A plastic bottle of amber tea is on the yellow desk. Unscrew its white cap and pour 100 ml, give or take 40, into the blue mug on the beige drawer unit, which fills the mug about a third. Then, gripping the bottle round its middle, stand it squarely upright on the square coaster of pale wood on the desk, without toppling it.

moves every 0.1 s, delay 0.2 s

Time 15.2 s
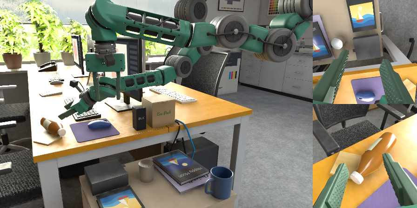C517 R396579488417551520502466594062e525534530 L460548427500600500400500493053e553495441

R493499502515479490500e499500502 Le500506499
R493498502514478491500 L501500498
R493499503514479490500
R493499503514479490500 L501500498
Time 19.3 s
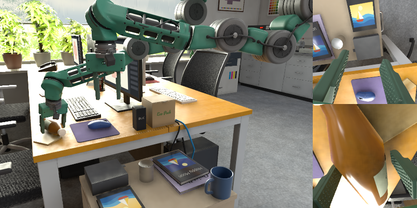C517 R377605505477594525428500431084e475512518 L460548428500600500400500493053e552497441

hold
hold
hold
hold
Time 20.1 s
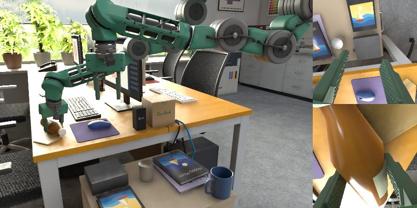C517 R377605505477594525428500431059e475512518 L460548428500600500400500493053e552497441

hold
hold
hold
hold
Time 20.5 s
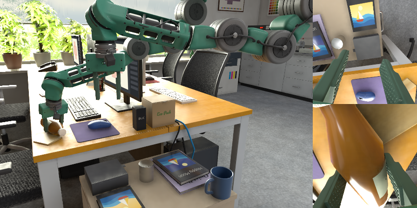C517 R377605505477594525428500431058e475512518 L460548428500600500400500493053e552497441

hold
R500492499498502500500e504504502
R502483498496504499500e508508505
R505471495493508498500e512510507
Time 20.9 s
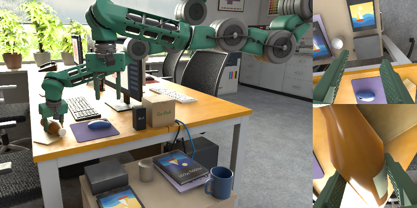C517 R377605505477594525428500431058e475512518 L460548428500600500400500493053e552497441

R511464491490511497500e513509507
R516463487488514497500
R520467484487515497500
R523473482487515498500
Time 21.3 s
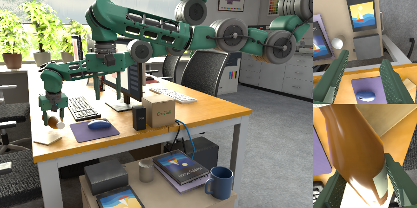C517 R380596503481596519421496439058e480516520 L460548428500600500400500493053e552497441

R524475480486515499500
R526478478486516499500
R526480477487516499500
R526482477487516500500
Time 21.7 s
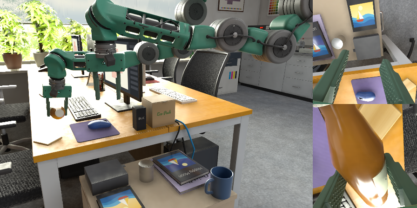C517 R388585496485599504410488457058e487518523 L460548428500600500400500493053e552497441

R526484477487516501500
R527487477487516501500
R527488476488516502500
R526489476488516502500
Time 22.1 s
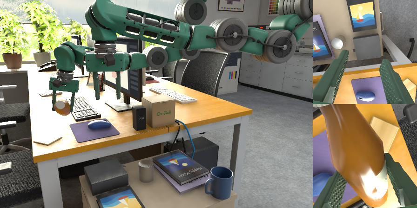C517 R399578487484598489403482481058e498523525 L460548428500600500400500493053e552497441

R526490476488516503500
R526493477488516503500
R525494476488516504500
R525495476488516504500
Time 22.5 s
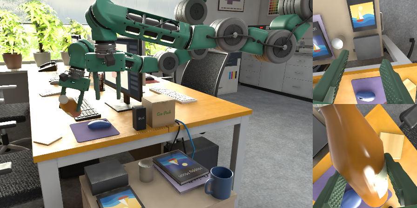C517 R409573478477595477403478506058e510530528 L460548428500600500400500493053e552497441

R524495477489516504500
R524497478489516505500
R523498478489516505500
R523499478489516505500
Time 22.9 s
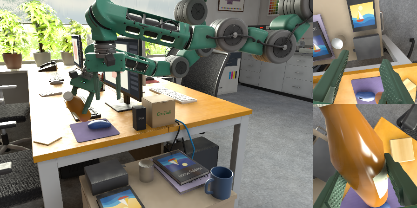C517 R419571468466588468408476532058e523535531 L460548428500600500400500493053e552497441

R521499478489517506500
R521500478490517506500
R521501479490517506500
R520501479490517506500
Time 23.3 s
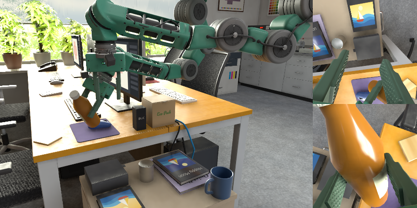C517 R428571459451580465420475555058e534539536 L460548428500600500400500493053e552497441

R519503479490517507500
R518503480491517507500
R518503481491517507500
R517503481491517507500
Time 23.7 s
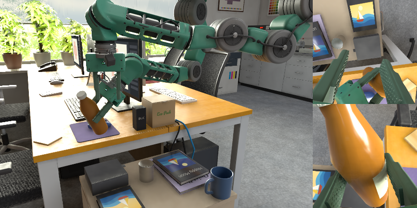C517 R436572450437571468438477575058e539541540 L460548428500600500400500493053e552497441

R517505481492517507500
R515506482492517507500
R514506482492517508500
R513506483492517508500
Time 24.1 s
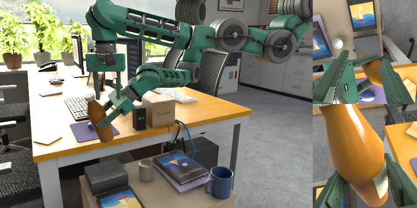C517 R443574443424560477459482589058e538543539 L460548428500600500400500493053e552497441

R513506484492517508500
R512507484493517508500
R512508485493517508500
R511507485494516508500
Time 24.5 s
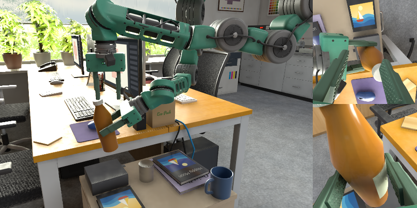C517 R449576436414550491483489598058e535545531 L460548428500600500400500493053e552497441

R509507487494515508500
R507506490496512506500
R504504493497508504500
R502501497499504502500
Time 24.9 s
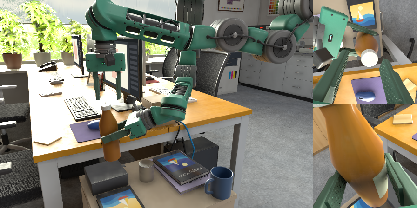C517 R453580430408539507506497600058e532544517 L460548428500600500400500493053e552497441

hold
hold
hold
hold
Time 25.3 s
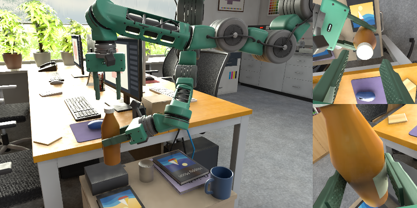C517 R454581428408536513514500599058e532543511 L460548428500600500400500493053e552497441

Re500500499 L500507500e501509500
Re500499500 L501515499e501516500
R500500500 L502524499e503518500
Re500500500 L502524499e503516500
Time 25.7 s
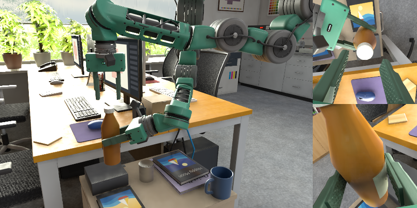C517 R454581428408536513514500599058e532543511 L460548428500600500400500493053e552498441

L501522499
L500514499
L499507500
hold
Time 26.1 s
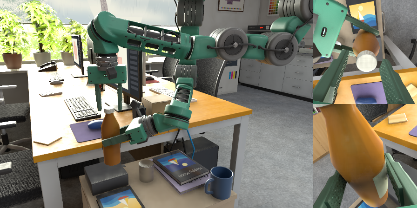C517 R454581428408536513514500599058e532542511 L460558427500600500400500493053e553505441

L500501500
L500500500500500500460
L500500500500500500460
L500500500500500500460
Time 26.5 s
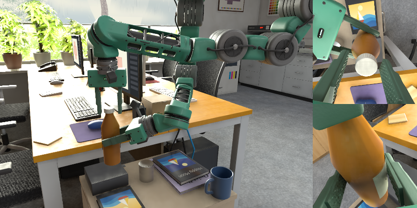C517 R454581428408536513514500599058e532542511 L460559427500600500400500493053e553505441

L500500500
hold
L500499500500500500460
L500500500500500500460
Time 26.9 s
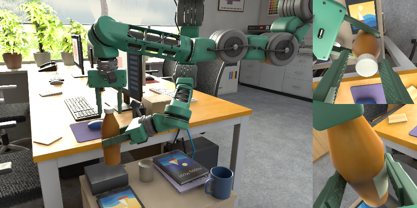C517 R454581428408536513514500599058e532542511 L460560427500600500400500493048e553506441

R500500500500500500500 L500500500
hold
hold
hold
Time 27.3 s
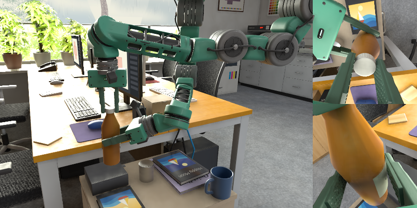C517 R454581429407536513514500599058e532542511 L460560427500600500400500493032e553506441

hold
L500499500500493500500
L499499500500485500500
L499499500500474500500
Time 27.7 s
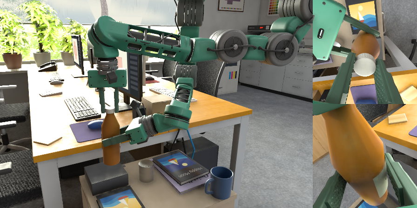C517 R454581428407536513514500599058e532542511 L460560427500600500400500493031e553505441

L499499500500463500500
L500499500500451501500
L500499499500444501500
L500499499500440500500
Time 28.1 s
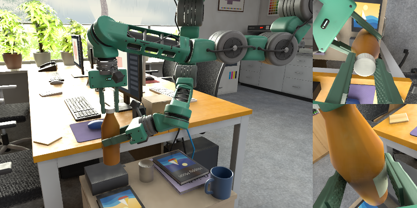C517 R454581428407536512513500599058e532543512 L460560427501600500407501463031e553507441

L499499499499440500500
L499499499498441500500
L500499499498440500500
L500499499499439499500
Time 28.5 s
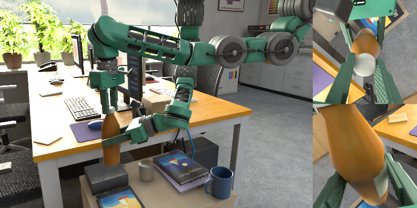C517 R454581428408536513514500599058e532542511 L460559427500600501461501408031e553510441

L500499498499440499500
L500499498498441499500
L500499499498441499500
L501500499498440498500
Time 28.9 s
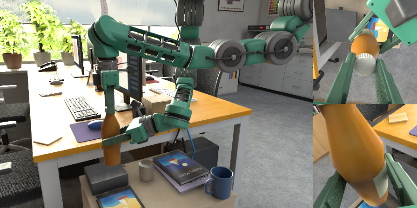C517 R454581428408536513514500599058e532543512 L460559428499600502542502409031e552513441

L500499499499439498500
L500499498499439498500
L501499498499440498500
L501499499499440498500
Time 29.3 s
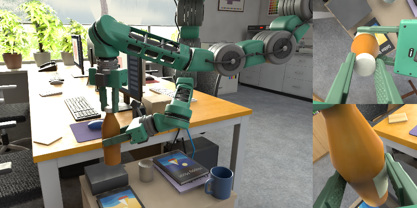C517 R455581428408536513514500599058e532542511 L460559428498600501595502469031e552516441

L501500499500440498500
L501500500500440498500
L501499499500440498500
L501499500500439498500
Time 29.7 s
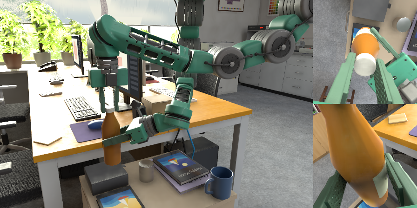C517 R455581428408536513514499599058e532542511 L460559427498600500587501549031e552518441

L501499500501439498500
L501499500501440499500
L501499500501442499500
L501498500501452499500
